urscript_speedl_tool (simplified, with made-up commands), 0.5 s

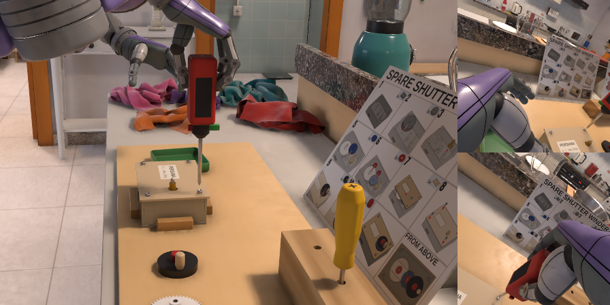R -36 188 872, -2 100 0, 98 2 21, 36, tips 16 20 124, 22 71 126, 4 71 125, -12 71 122. L -140 247 1130, 16 54 -82, -98 1 -19, 85, tips 15 3 125, 21 -97 125, 4 -97 126, -13 -97 122. Base. Camera 445, 1 33 94, 100 -3 0

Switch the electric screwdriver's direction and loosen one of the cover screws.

right: speedl(in_tool([-0.004, 0.003, 0.016, 0.00, 0.00, 0.00]), a=5)
right: rq_move(201)
right: set_thumb([0.000, 0.000, 0.000])
right: set_index([0.000, 0.000, 0.000])
right: set_middle([-0.001, -0.001, -0.002])
right: set_ring([0.000, 0.000, 0.000])
left: speedl(in_tool([0.000, 0.000, 0.000, 0.00, 0.00, 0.00]), a=5)
left: rq_move(30)
left: set_thumb([0.000, 0.000, 0.000])
left: set_index([0.000, 0.000, 0.000])
left: set_middle([0.000, 0.000, 0.000])
left: set_ring([0.000, 0.000, 0.000])
set_base([0.000, 0.000, 0.000])
